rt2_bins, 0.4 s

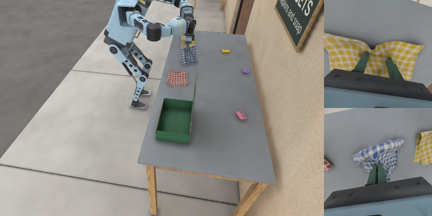R 514 -290 95, 0 1 -100, -6 100 1, 3. L 493 0 14, 0 0 -100, 2 100 0, 51. Base. Camera 545 -1827 973, -11 69 -71, 99 15 0

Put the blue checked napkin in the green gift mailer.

0 128 128 128 128 128 128 243 128 127 128 128 128 128 116 128 128 128
